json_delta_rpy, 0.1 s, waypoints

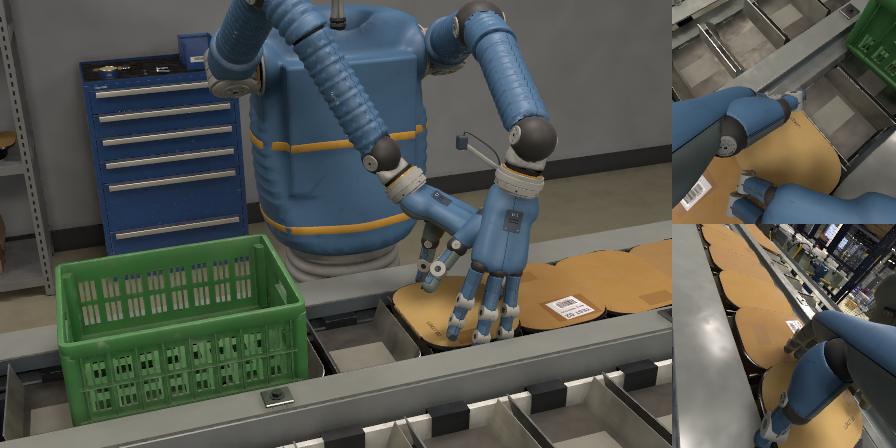R 675 51 82, 8 8 -99, 69 71 12, 154, tips 31 -17 197, 37 162 200, 7 163 200, -22 164 194. L 763 0 136, -62 -14 -77, -77 29 56, 62, tips 113 -139 138, 56 -214 170, 10 -242 167, -38 -227 160. Camera 2084 -663 876, -88 27 -39, 31 95 -3

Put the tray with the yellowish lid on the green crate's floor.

{"right": {"position": {"x": 5.7, "y": 0.1, "z": -1.6}, "rotation": {"roll": 1.0, "pitch": -1.8, "yaw": 2.1}, "grip": 0.91, "thumb": {"thumb_x": -8.0, "thumb_y": 7.0, "thumb_z": 1.0}, "index": {"index_x": 0.1, "index_y": 0.2, "index_z": -0.1}, "middle": {"middle_x": 0.0, "middle_y": -0.8, "middle_z": 0.0}, "ring": {"ring_x": 0.0, "ring_y": -0.2, "ring_z": 0.0}}, "left": {"position": {"x": -9.0, "y": -0.8, "z": -1.8}, "rotation": {"roll": -0.2, "pitch": 2.8, "yaw": -0.5}, "grip": 0.40, "thumb": {"thumb_x": -0.3, "thumb_y": -0.4, "thumb_z": 0.1}, "index": {"index_x": 0.8, "index_y": -4.7, "index_z": -5.6}, "middle": {"middle_x": 0.1, "middle_y": 3.6, "middle_z": 3.9}, "ring": {"ring_x": 1.0, "ring_y": 2.6, "ring_z": 3.6}}}
